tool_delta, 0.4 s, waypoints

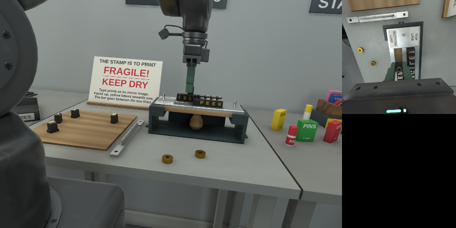R 62 114 616, -1 100 0, 13 0 99, 18. Base. Camera 251, 2 31 95, 100 -6 0

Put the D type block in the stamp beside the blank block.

R501499506500499501494
